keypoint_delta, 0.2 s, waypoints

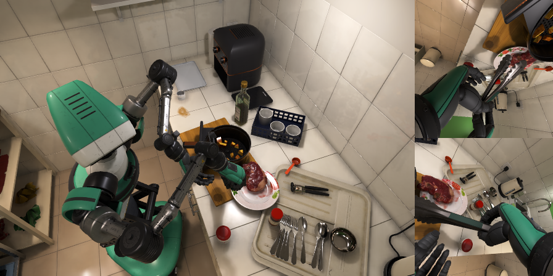R 61 862 471, -8 98 -18, 100 8 -3, 9, tips 14 33 124, 23 58 125, 7 57 124, -10 43 56, -22 42 51. L -13 873 551, 98 11 -13, 15 -93 33, 58, tips 15 -10 124, 21 -83 126, 4 -84 126, -12 -84 121, -27 -86 109. Base. Camera 1123, -3 77 63, 100 4 0

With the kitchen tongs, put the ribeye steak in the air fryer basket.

R504501496509501501491499501t504522492i498485494m499494497r500500500l500500500 L501499499499505503500496505t500499500i500501500m500502500r500502500l500501500
